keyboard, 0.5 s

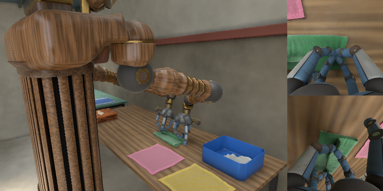R 239 603 1293, -25 97 -4, -96 -25 -15, 0, tips 0 -11 176, 115 0 177, 0 7 173, -122 0 175. L 128 603 1430, -28 94 -20, -94 -23 24, 3, tips 0 14 175, 9 2 172, -1 -8 172, -13 -1 175. Base. Camera 649, -1 22 98, 100 4 0

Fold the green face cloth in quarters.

R> d1 f2 w1 L> f1 w1 x3
